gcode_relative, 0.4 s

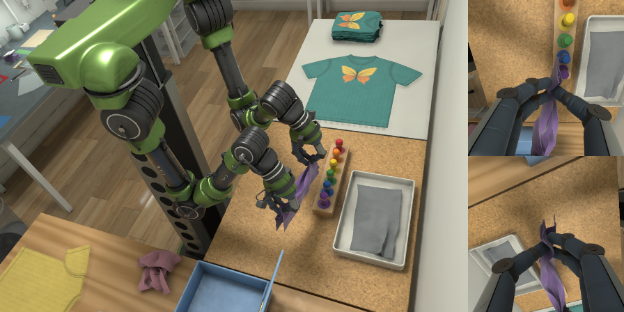R 409 -197 217, -1 0 -100, -96 27 1, 0, tips 0 -3 143, 12 10 146, -12 10 145. L 425 -10 217, -2 1 -100, 100 -9 -2, 0, tips 0 15 144, 12 0 145, -12 2 146. Camera 664 -714 1096, -39 56 -73, 91 37 -20

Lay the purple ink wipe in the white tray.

T1 G91 G1 X66.4 Y46.1 Z5.8 A0.2 B-0.1 C9.0 S0.0
T2 G91 G1 X55.9 Y46.1 Z5.4 A0.0 B0.2 C3.0 S0.0
